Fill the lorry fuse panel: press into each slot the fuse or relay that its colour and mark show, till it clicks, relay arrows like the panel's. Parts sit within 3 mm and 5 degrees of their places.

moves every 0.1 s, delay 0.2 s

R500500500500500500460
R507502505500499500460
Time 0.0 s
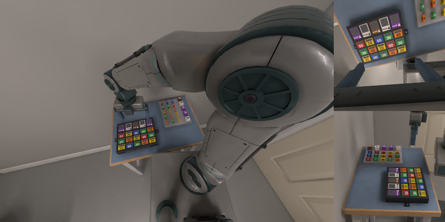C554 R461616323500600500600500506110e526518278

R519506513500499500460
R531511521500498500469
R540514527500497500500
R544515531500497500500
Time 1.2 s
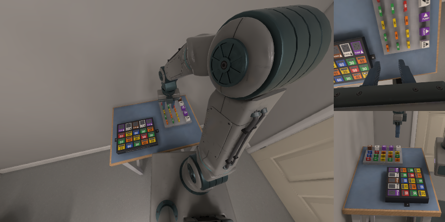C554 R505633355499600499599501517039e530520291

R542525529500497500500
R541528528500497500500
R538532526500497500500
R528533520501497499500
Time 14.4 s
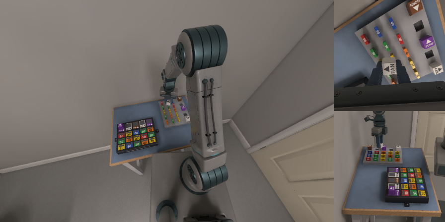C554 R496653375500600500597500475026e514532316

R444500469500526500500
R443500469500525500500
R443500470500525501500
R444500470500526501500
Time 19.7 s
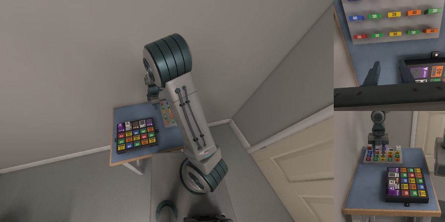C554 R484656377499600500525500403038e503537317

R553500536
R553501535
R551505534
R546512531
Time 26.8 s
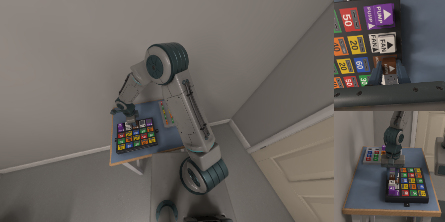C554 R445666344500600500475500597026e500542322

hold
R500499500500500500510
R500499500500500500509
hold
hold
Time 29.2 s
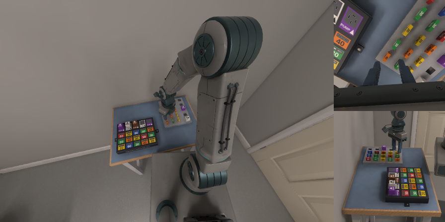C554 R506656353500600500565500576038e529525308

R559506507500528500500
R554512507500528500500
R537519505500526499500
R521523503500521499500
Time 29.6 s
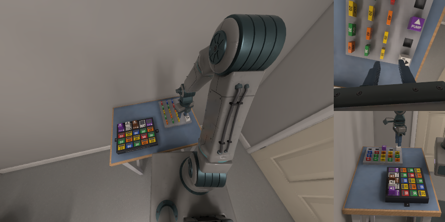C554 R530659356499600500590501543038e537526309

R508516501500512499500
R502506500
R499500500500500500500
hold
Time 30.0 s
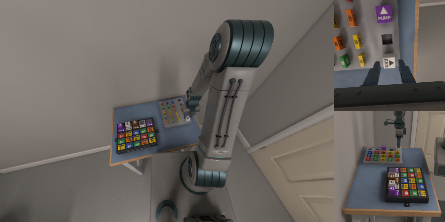C554 R536665357500600500597500524038e538529315

hold
R500508500
R500514500
R500515501
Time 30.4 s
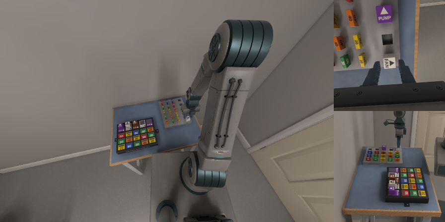C554 R536666357500600500597500524038e538529317

R500511500
hold
R500502500
hold
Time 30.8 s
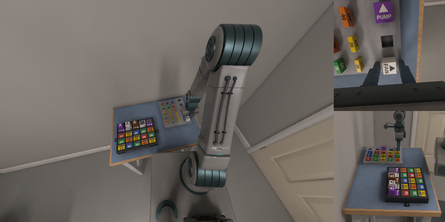C554 R536671357500600500597500524038e538532321

R500500500500500500461
hold
hold
hold
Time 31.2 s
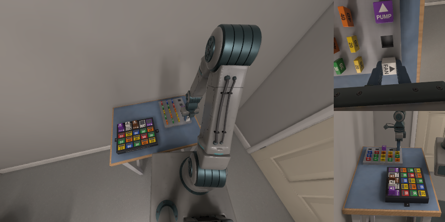C554 R536671357500600500597500524026e538532321

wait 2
R500484500
R498469500500498500500
R485459498500491500500
R469460496500482500500
R453472495500474500500
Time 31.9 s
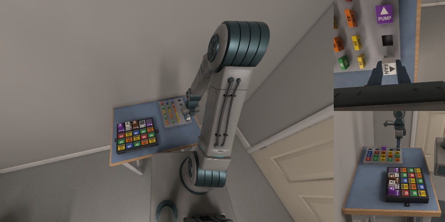C554 R535663357500600500596500527026e537527311

R442487493500469500500
R436497493500467500500
R435500493500466500500
R435500493500466500500
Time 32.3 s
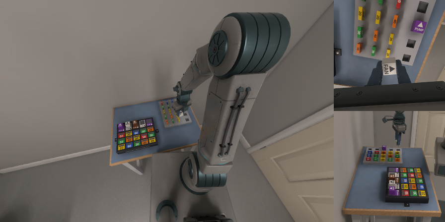C554 R514653354500600500579500562026e531524304

R436500493499467501500
R435500493500467501500
R436500492500467500500
R436503492500467500500
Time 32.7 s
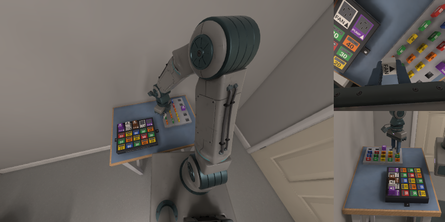C554 R487653351500600500540500592026e522527309

R440508493500467500500
R456518496500471501500
R475525498500476501500
R490521499500486501500
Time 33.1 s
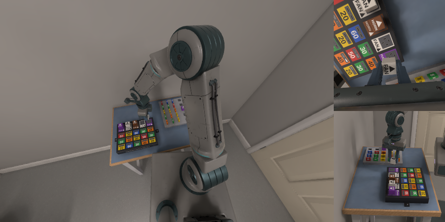C554 R461655347501600500491500600026e511534317

R498511500
R501503500
R501501500
hold
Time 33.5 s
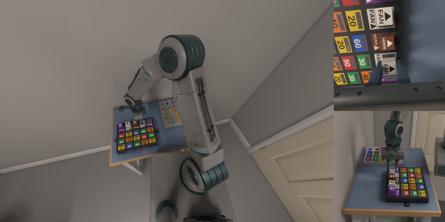C554 R457662347500600500475500597026e509537321

hold
R500503500
R500507500
R500510499
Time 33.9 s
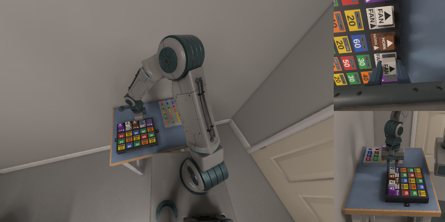C554 R457663347500600500475500597026e508537321

R500512499
R500516500
R500520500
R500520500
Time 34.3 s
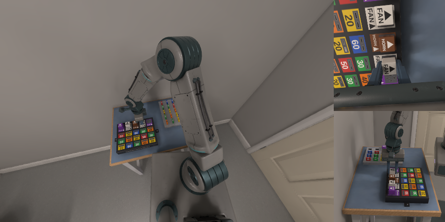C554 R456665347500600501475499597026e506539323

hold
hold
R500508500
R500500500
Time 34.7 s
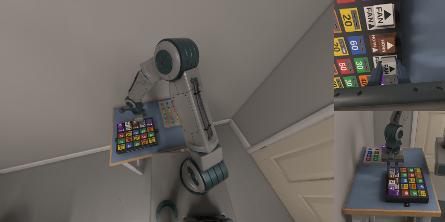C554 R456667347500600500475500597026e505540324

R500499500
hold
hold
R500499500500500500510
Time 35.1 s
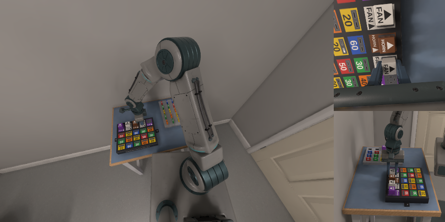C554 R456666347500600500475500597026e506539323

R500499500500500500509
hold
hold
hold
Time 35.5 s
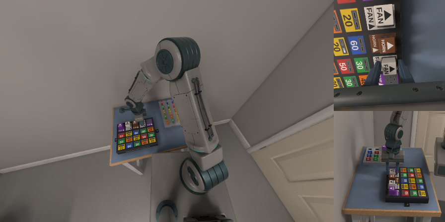C554 R456666347500600500475500597035e507539323

hold
R501485500
R505472502500501500500
R524473510500509500500
R543484519500518500500
R555494525500526500500
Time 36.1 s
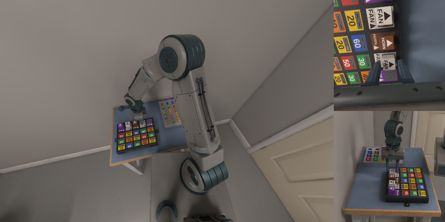C554 R458659348500600500477500597035e512534319

R557498525500531500503
R557500525500533500500
R557500525500534500500
R558500525500534500500
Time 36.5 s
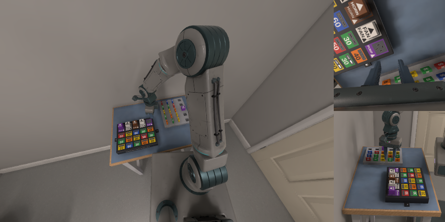C554 R481656358500600500516500599038e522531317

R558500526500533500500
R558500526500533500500
R557501525500533500500
R555505524500533499500
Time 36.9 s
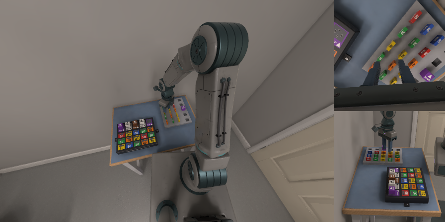C554 R505656369499600500561500579038e531530318

R550511523500533499500
R535520516500529500500
R520523509500524500500
R507516503500514500500
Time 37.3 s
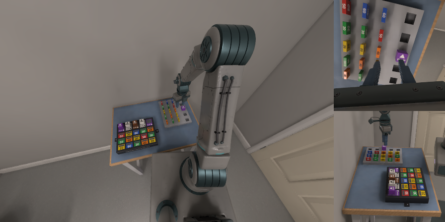C554 R527659379500600500591500541038e536534324

R501506501
hold
hold
R500507500
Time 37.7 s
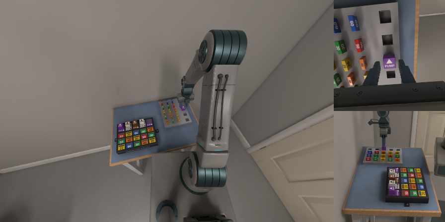C554 R530665381500600500597500524038e536537327

R500514499
R500516500
R500511500
R500505500
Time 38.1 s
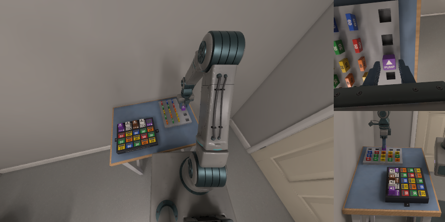C554 R530669381500600500597500525038e535539330

hold
hold
R500500500500500500461
hold
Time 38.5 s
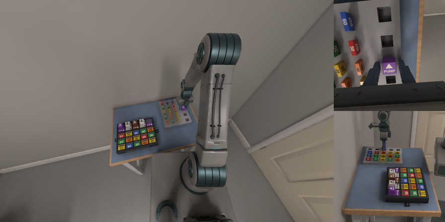C554 R530671381500600500597500525038e535540331

hold
hold
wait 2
R500486500
R498470499
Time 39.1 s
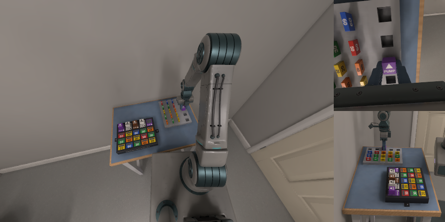C554 R530671381500600500597500525026e535540331

R489460494
R478460489
R464472483
R455486478
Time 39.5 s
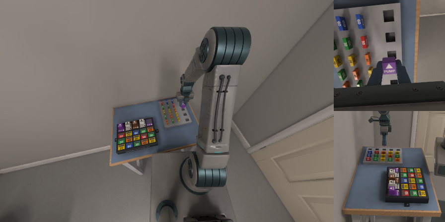C554 R525656378500600500597500525026e534532320

R450495476
R449499476
R449500476
R449500475
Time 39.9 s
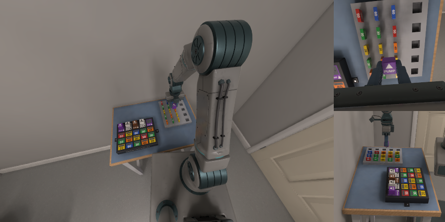C554 R505653368500600500597500525026e525528313

R449500476
R449501476
R449503476
R452507477
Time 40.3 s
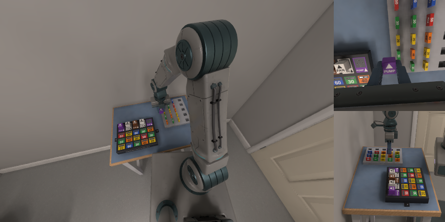C554 R484653358500600500597500525026e516528309

R465517483
R479525490
R491521496
R497511499
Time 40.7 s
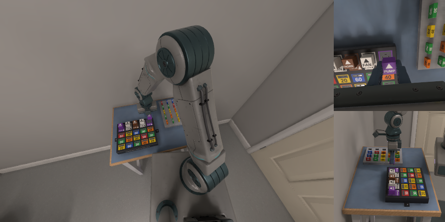C554 R469659350500600500597500525026e507532311

hold
R501501500
hold
hold
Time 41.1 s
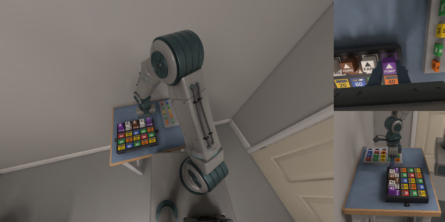C554 R468662350500600500597500525026e505533312

R500503500
R500506500
R500509500
R500511500
R500516500
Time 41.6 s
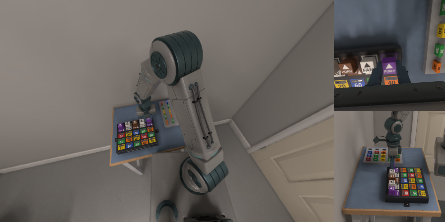C554 R468664350500600500597500525026e504534313

R500521500
R500520500
R500517500
hold
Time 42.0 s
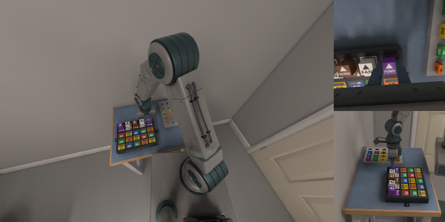C554 R467666350500600500597500525027e502535316

hold
R500507500
R500500500
R500498500
hold
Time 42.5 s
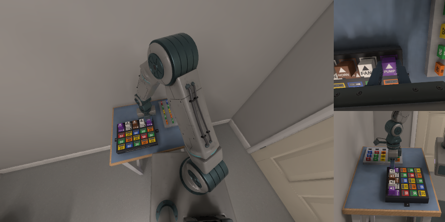C554 R468666350500600500597500525026e503535314

hold
R500498500500499500510
R500498500500499500509
hold
hold
